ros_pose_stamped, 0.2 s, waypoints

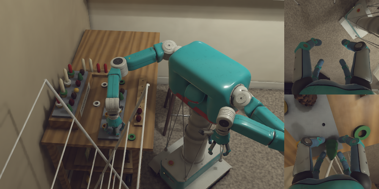R 554 -154 808, 0 0 -100, 31 95 0, 49, tips 0 -32 123, 31 0 123, 0 31 123, -31 0 123. L 306 337 963, -1 1 -100, 0 -100 -1, 70, tips 0 42 123, 41 0 123, 0 -41 123, -42 0 123. Base. Camera 1087 751 2100, -45 -56 -70, -78 63 0
right_pose: {position: {x: 0.5537, y: -0.1535, z: 0.8079}, orientation: {x: 0.159, y: 0.987, z: 0.002, w: 0.002}}
right_gripper: {position: 0.0492}
right_thumb: {thumb_x: 0.0000, thumb_y: -0.0316, thumb_z: 0.1227}
right_index: {index_x: 0.0313, index_y: 0.0000, index_z: 0.1229}
right_middle: {middle_x: 0.0000, middle_y: 0.0311, middle_z: 0.1228}
right_ring: {ring_x: -0.0312, ring_y: 0.0000, ring_z: 0.1226}
left_pose: {position: {x: 0.3062, y: 0.3374, z: 0.9633}, orientation: {x: -1.000, y: -0.001, z: 0.003, w: 0.003}}
left_gripper: {position: 0.0698}
left_thumb: {thumb_x: 0.0000, thumb_y: 0.0417, thumb_z: 0.1234}
left_index: {index_x: 0.0415, index_y: 0.0000, index_z: 0.1231}
left_middle: {middle_x: 0.0000, middle_y: -0.0415, middle_z: 0.1231}
left_ring: {ring_x: -0.0415, ring_y: 0.0000, ring_z: 0.1231}
base: {forward: 0.0000, left: 0.0000, turn_left: 0.000}

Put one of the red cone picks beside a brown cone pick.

right_pose: {position: {x: 0.5533, y: -0.1542, z: 0.8164}, orientation: {x: 0.160, y: 0.987, z: 0.001, w: 0.001}}
right_gripper: {position: 0.0515}
right_thumb: {thumb_x: 0.0000, thumb_y: -0.0331, thumb_z: 0.1237}
right_index: {index_x: 0.0321, index_y: 0.0000, index_z: 0.1232}
right_middle: {middle_x: 0.0000, middle_y: 0.0323, middle_z: 0.1236}
right_ring: {ring_x: -0.0331, ring_y: 0.0000, ring_z: 0.1236}
left_pose: {position: {x: 0.3059, y: 0.3382, z: 0.9638}, orientation: {x: -1.000, y: 0.000, z: 0.001, w: 0.000}}
left_gripper: {position: 0.0703}
left_thumb: {thumb_x: 0.0000, thumb_y: 0.0421, thumb_z: 0.1236}
left_index: {index_x: 0.0416, index_y: 0.0000, index_z: 0.1235}
left_middle: {middle_x: 0.0000, middle_y: -0.0416, middle_z: 0.1235}
left_ring: {ring_x: -0.0416, ring_y: 0.0000, ring_z: 0.1235}
base: {forward: -0.0002, left: 0.0000, turn_left: 0.000}
